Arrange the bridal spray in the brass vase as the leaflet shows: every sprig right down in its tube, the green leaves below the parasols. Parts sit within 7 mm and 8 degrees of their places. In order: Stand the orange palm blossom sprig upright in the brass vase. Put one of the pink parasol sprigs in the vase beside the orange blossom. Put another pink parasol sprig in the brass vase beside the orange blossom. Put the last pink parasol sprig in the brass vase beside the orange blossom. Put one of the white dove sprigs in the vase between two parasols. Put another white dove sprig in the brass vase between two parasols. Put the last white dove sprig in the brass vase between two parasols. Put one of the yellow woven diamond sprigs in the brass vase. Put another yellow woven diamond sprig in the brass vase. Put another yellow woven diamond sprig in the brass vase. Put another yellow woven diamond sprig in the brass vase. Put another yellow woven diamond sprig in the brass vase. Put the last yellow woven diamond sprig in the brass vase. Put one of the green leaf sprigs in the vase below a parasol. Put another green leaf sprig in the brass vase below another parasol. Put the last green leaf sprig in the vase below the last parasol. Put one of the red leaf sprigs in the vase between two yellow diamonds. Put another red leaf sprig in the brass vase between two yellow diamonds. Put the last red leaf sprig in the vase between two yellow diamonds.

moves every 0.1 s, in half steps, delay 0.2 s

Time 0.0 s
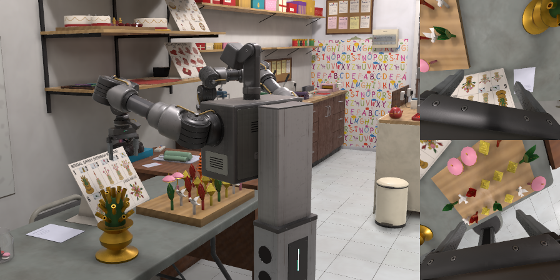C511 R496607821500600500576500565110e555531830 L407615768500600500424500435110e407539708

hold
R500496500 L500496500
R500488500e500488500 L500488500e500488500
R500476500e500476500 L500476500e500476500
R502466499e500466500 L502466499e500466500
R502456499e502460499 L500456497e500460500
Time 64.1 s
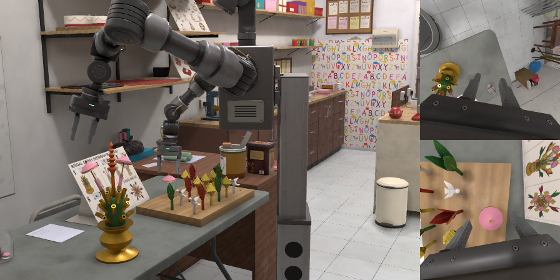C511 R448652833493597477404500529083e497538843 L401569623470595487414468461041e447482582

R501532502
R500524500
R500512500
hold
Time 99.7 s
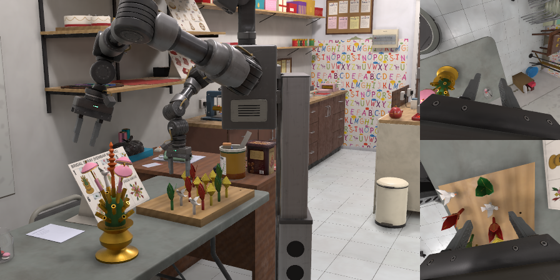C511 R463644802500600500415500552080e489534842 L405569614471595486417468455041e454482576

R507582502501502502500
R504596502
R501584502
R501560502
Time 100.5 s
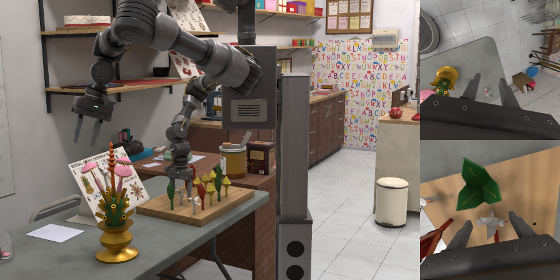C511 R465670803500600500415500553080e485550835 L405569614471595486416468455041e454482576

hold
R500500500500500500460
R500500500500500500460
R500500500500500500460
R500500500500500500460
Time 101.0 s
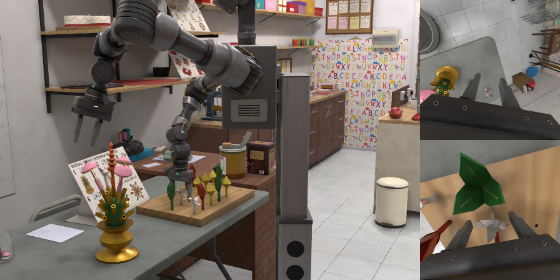C511 R465671803500600500415500553076e485551835 L405569614471595486417468455041e454482576

R500500500500500500490
R500498500500500500490
R500498500500500500490
hold
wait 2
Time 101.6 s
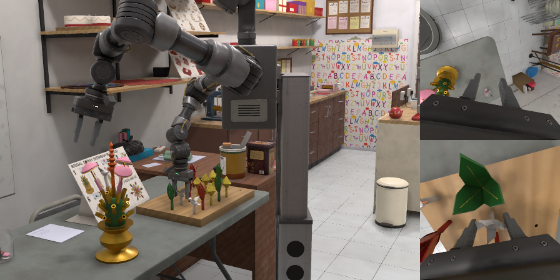C511 R465671803500600500415500553057e485551835 L405569614471595486417468455041e454482576

hold
R500484500
R500466500
R500442500500498500500e505460519
R500426500500492500500
R499414498500480500500
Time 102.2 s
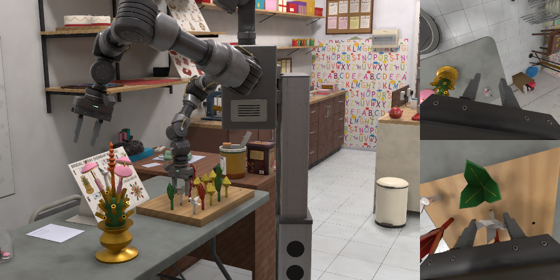C511 R465666803499600500415499553057e486549836 L405569614471595486416468455041e454482576

R500412497501468502500
R498412494501462502500
R497420492501460502500
R497428490501460502500e505454509
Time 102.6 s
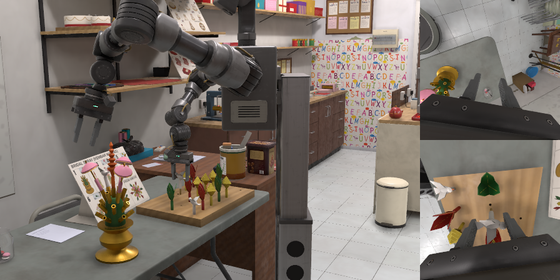C511 R464648802498600500408498538057e489538841 L405569614471595486417468455041e455482576

R497438487503462500500e495460504
R495444484503460500500
R495450484504460499500
R495454484504462499500
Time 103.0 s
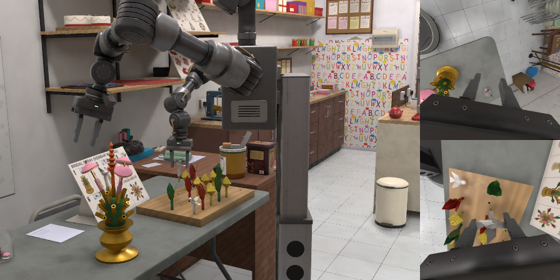C511 R464633800497600501401496510057e491529843 L405569614471595486417468455041e455482576

R495458481503462500500
R494462479503462500500
R493466478504462499500
R493468475504460499500
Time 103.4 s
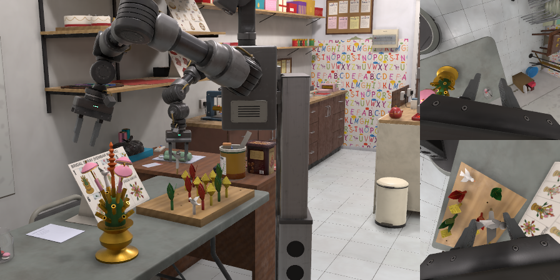C511 R463624796496600502402496481057e489524842 L405569614471595486416468455041e455482576

R492470473504462499500
R490472472504462499500
R492474471504460499500e462480474
R492476471504460499500e463478473
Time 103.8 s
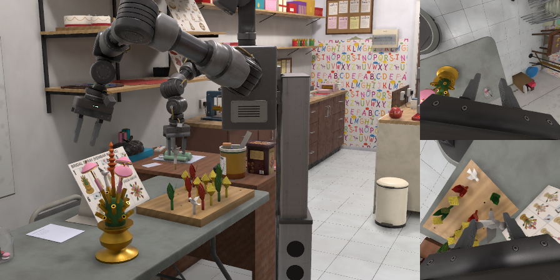C511 R461617791495600504411498455057e483521839 L405569614471595486417468455041e455482576

R492476471504462499500e462476471
R492478468504462499500e461482467
R490480465504462499500
R491482466505462496500
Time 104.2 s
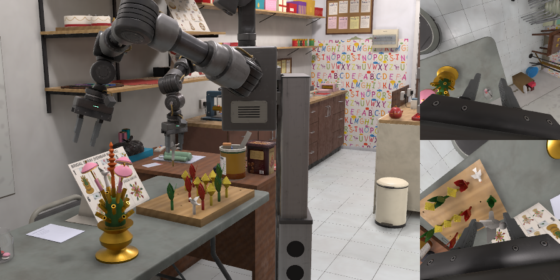C511 R459612785495600506428500431057e475516834 L405568614471595486417468455041e455482576

R489478463503462498500
R490482462504462499500
R490482462504462499500
R489482460503462498500e461466451
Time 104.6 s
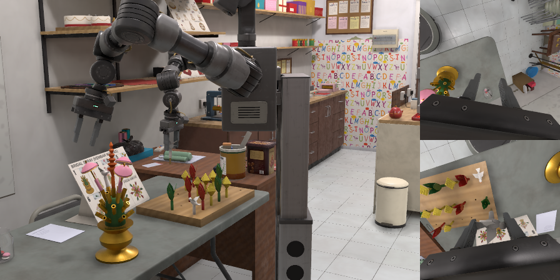C511 R457608777494600507450503414057e467513827 L405569614471595486417468455041e455482576

R488484459503460498500e463460450
R488484459504460499500e465470449
R491484456503462500500e470482452
R489482455503462500500
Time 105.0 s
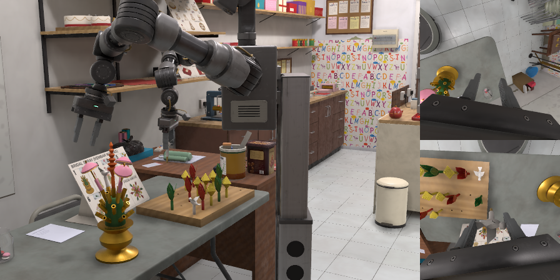C511 R454604769493599509477507403057e459507817 L405569614471595486417468455041e455482576

R488486453503462498500
R487486454503462498500
R487486452503462500500
R487486449501462502500
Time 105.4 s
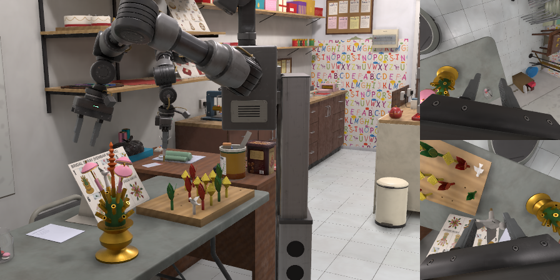C511 R452601759491599509505509401057e452503806 L405569614471595486417468455041e455482576

R486486447501462502500e481472438
R486486447503460500500e483460434
R488488446504462502500e484468438
R488488446502462503500
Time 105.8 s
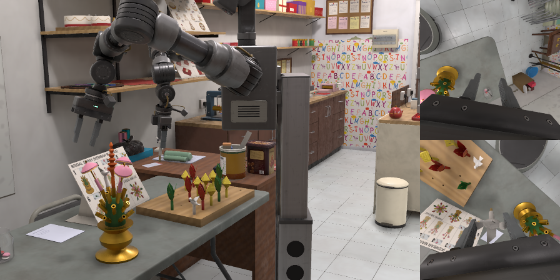C511 R449598748488599508533512406057e447499795 L405569614471595486416468455041e455482576

R486488444502462503500
R484488444502462503500
R485490443502462503500
R487492442502462503500
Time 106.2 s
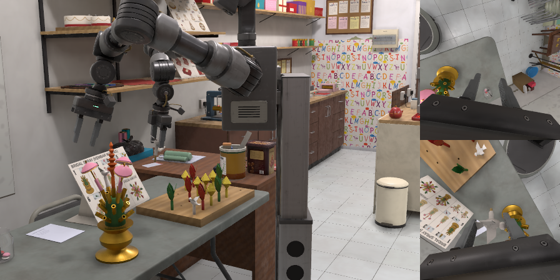C511 R446596736484599507558514420057e444495783 L405569614471595486417468455041e455482576

R485492440504462505500
R484492438502462506500
R485492440502462506500
R484496441503462508500e498492446
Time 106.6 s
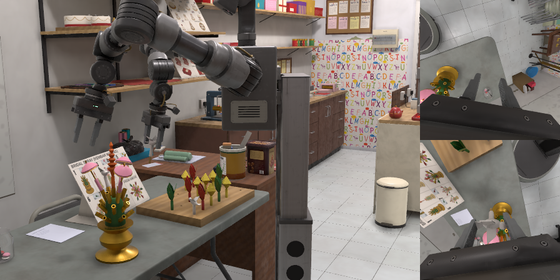C511 R442594724480598504577518439057e442494771 L405569614471595486417468455041e455482576

R484496441505462509500e498496446
R483498440505462509500e499498447
R483500440505464509500
R482502442504464512500
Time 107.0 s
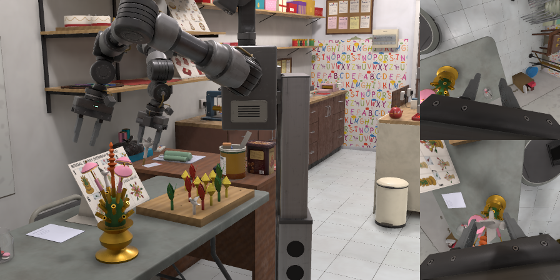C511 R439593711474597501590524464057e441493760 L405569614471595486417468455041e455482576

R482504445504462512500
R481508451506462511500
R481514457509464511500
R481524467507468509500
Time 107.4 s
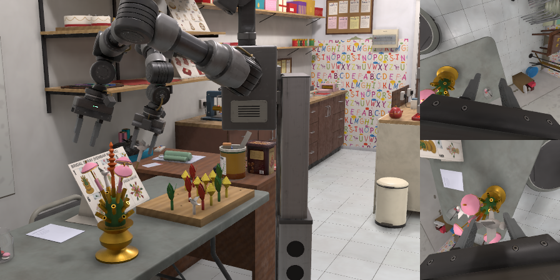C511 R435594699467594497594532491057e441494750 L405569614471595486417468455041e454482576

R481532477508472507500e493536485
R480540488505484503500e491544495
R482544497
R484538500
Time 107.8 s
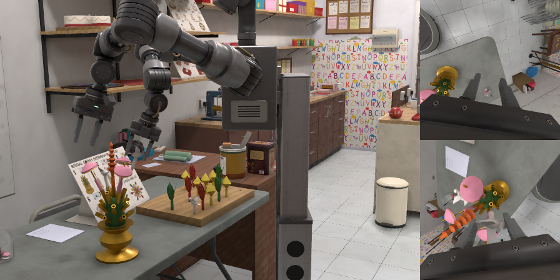C511 R431599693463593495592537513057e441499744 L405569614471595486417468455041e455482576

R490528500
R494514499
hold
hold
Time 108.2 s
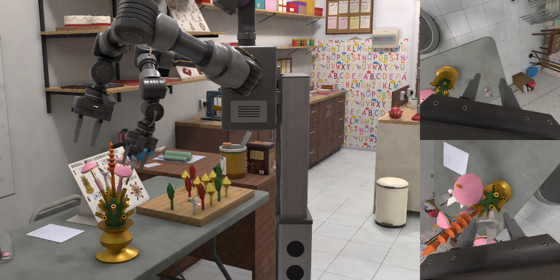C511 R427607692463593495592537514057e439507743 L405569614471595486416468455041e455482576

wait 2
R501502502
R502506503498500501500
R501510502
R498510501
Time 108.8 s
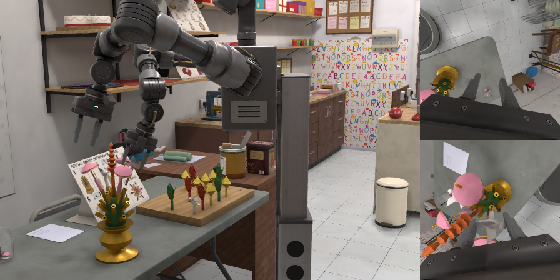C511 R427607692463593495592537514057e439507743 L405569614471595486416468455041e455482576

R496510501
R496510501
R497510500
R497510500
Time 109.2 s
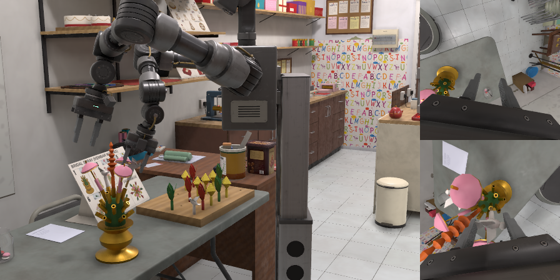C511 R427609693463593494592538514057e439509744 L405569614471595486417468455041e455482576

R497510500
R497510500
R496510498
R496510498
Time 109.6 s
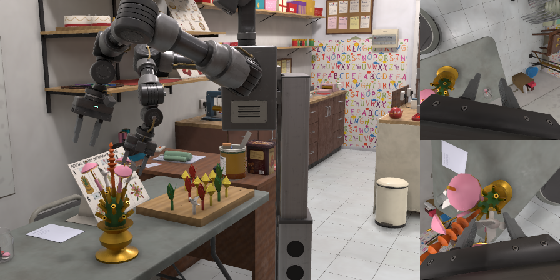C511 R426611693462592494591538514057e438511744 L405569614471595486417468455041e455482576

R497508500
R497508500
R496510501
R496510501
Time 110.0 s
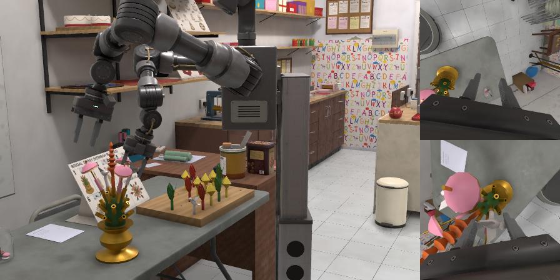C511 R425613692463593494592538514057e438513744 L405569614471595486416468455041e455482576

R497510500
R497510500
R497510500
R497510500
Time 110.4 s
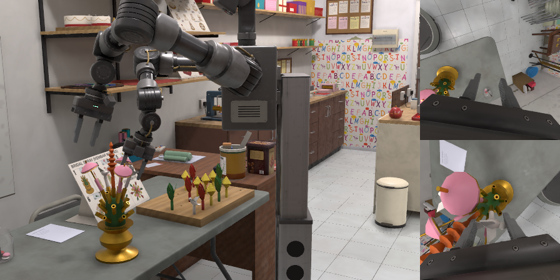C511 R425616692462593494591538514057e438515744 L405569614471595486417468455041e455482576

R497508500
R500500500
hold
hold
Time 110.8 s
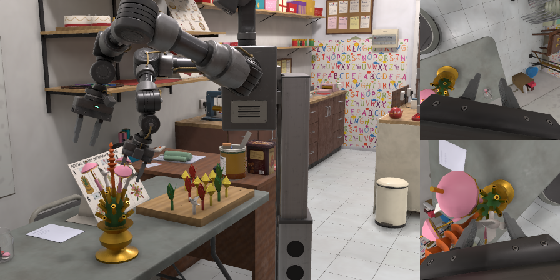C511 R424617692462592494591538514057e438516744 L405569614471595486417468455041e455482576

hold
hold
hold
R500500500500500500514
R500500500500500500511
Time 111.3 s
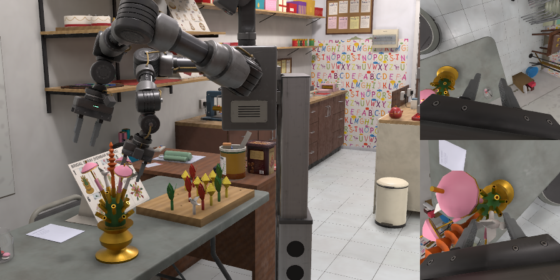C511 R424617692462592494591538514057e438516744 L405569614471595486417468455041e455482576

hold
hold
hold
R504490502
R510476503
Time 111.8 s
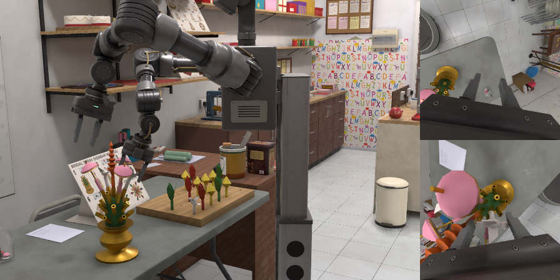C511 R424617692462592494591538514068e438516744 L405569614471595486416468455041e455482576

R517458502
R524444504
R526434513501504502500
R523426525501510502500
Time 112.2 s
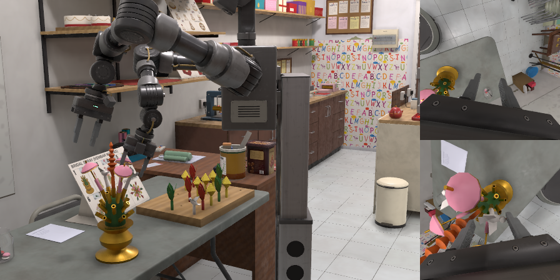C511 R426611692462592494591538514068e438512744 L405569614471595486416468455041e455482576

R510432551502516506500 L501494502499504498500
R496448582504524512500e515428519 L502488503499512498500
R485462604504528518500e518430519 L504484505498520497500
R482468609504528518500e514448527 L505484503496528495500
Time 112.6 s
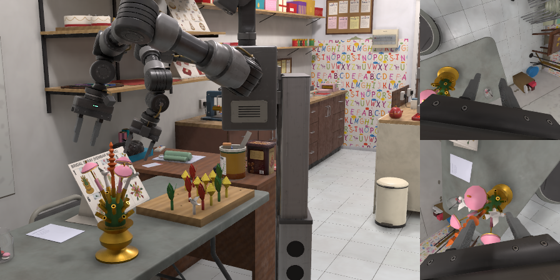C511 R430597700459591498591541506068e440500746 L406568614472595486415468457041e455482576

R483470608501528514500e509464544 L508486504495534497500
R485468609500530513500 L509488505496536498504
R485468609496530508500 L509490505495536497500
R487468605495528504500 L511492507495536497513
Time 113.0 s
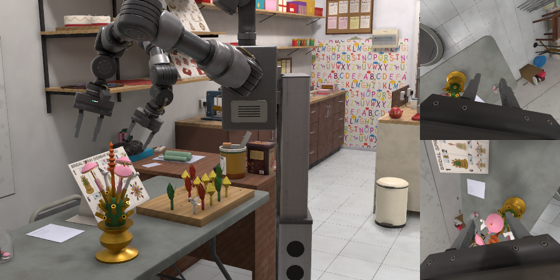C511 R427590723449586509585552488068e443488753 L407565615471595489407469477041e457480574

R487466605493528501500 L511492507495536497500
R488466604492528496500 L511492507495534497510
R487464602491526492500e548474628 L513492507495534497500
R486464601490526490500 L515494506495536497509
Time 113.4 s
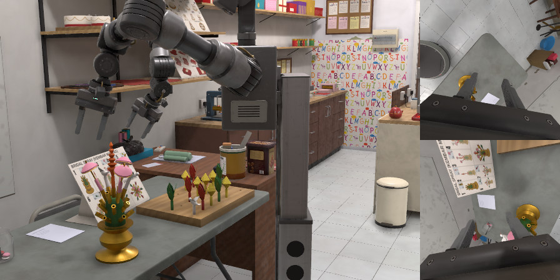C511 R424583745450585516579553469068e446483773 L409563616471596493404471504061e459480572

R483462601488526489500 L514494504495536497500
R480464600489526486500 L512494506495536497505e511492494
R478466594492524486500 L512496506495534497500
R480470585493522488500 L512496506493530498500
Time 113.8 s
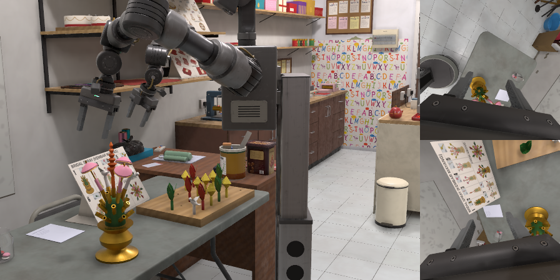C511 R421575767460590517575543450068e458479800 L412562617472596497408474530078e461480570

R484476569494520489500 L510498503495524497500
R485482552497516492500 L506498501496520498500
R491490530499512496500e512494508 L504498499499512498500
R496496511499506498500
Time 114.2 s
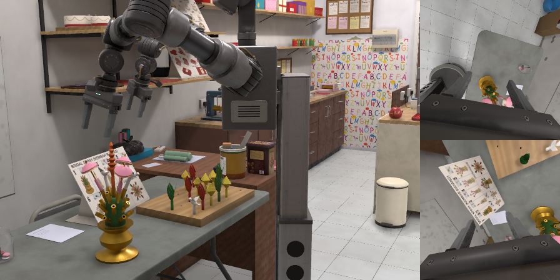C511 R417569784471594517570534437068e469479815 L414561618474596499416478549078e463478569

R498498501
R500498500
hold
hold
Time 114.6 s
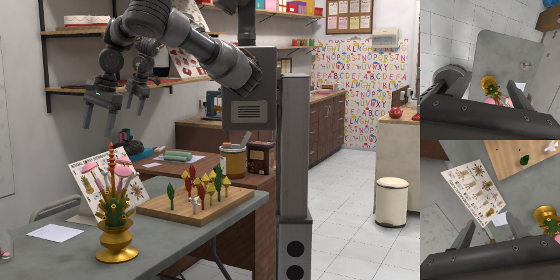C511 R416568786473595518568532434068e471479817 L414561618474597499418478552078e463478569

B500500495
B500500488
B500500480
L500500503 B500500472
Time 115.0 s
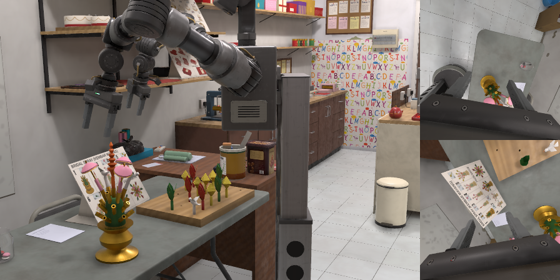C511 R417568787473594518567532433068e471479817 L414561619474597500418478553078e463478569

R501502504 L499500506 B500500465
B500500458
R502500503 B500500451
L501498502 B500500445
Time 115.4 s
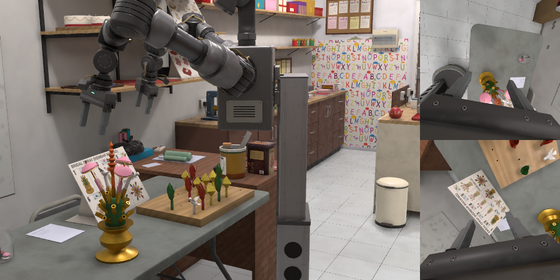C511 R426568799474594521561532427068e482479822 L407561632474597502423478560078e453478576

L501498502 B500500440
R501500502 L501498502498502501500 B500500436
B500500431
R501500502 L501500502500500500500 B500500426
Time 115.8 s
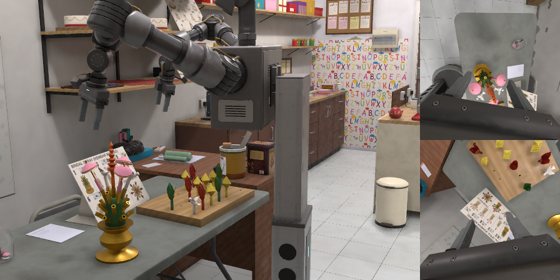C511 R447568818478594525547532418068e505479831 L399561657475597506435478573078e435478594

B500500423
B500500420
R503498500 B500500418
B500500418
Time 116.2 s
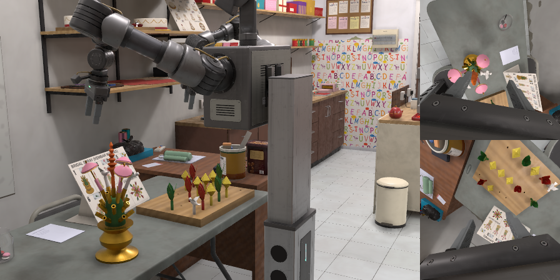C511 R478568837485594529527532409068e536479837 L395561692477597512454478586078e416478621

B500500418
R502500499 B500500420
B500500420
B500500422
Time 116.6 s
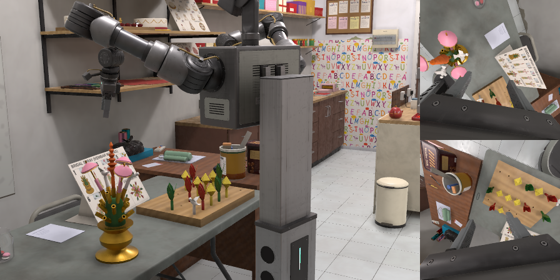C511 R517568850492594532503532405068e573479834 L400561729481597517477479595078e402478656

B500500425
B500500428
B500500435
B500500438
